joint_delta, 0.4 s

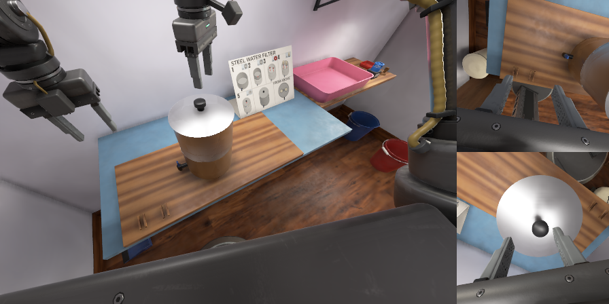R joints 139 -5 -121 77 -68 56 106, 519 -22 405, 0 0 -100, -88 47 0, 60. L joints 142 34 -118 120 -72 38 9, 429 247 350, -1 0 -100, 30 -95 0, 60. Torso joints 720. Base. Camera 122 -13 607, 58 -11 -81, -19 -98 0

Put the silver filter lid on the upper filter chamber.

R559559416504478558381500 L501500500500500500500500 B500500500
